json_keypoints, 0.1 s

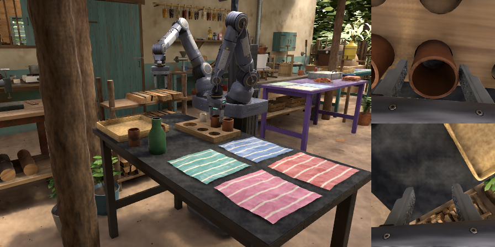R 419 -189 242, 0 0 -100, 87 -50 0, 51. L 288 179 80, 0 0 -100, 0 -100 0, 70. Base. Camera 1348 1259 480, -59 -76 -27, -79 62 -1
{"right": {"points": [419.4, -189.5, 362.0, 388.4, -171.8, 242.1, 449.7, -207.2, 241.9]}, "left": {"points": [287.9, 179.6, 200.1, 287.4, 134.5, 80.1, 287.7, 224.4, 80.0]}, "base": [0.0, 0.0, 0.000]}

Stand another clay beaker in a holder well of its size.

{"right": {"points": [419.1, -189.3, 362.1, 388.1, -171.7, 242.2, 449.4, -207.1, 242.1]}, "left": {"points": [290.8, 178.6, 233.4, 290.1, 133.5, 113.5, 290.4, 223.4, 113.3]}, "base": [-0.1, 0.1, 0.000]}
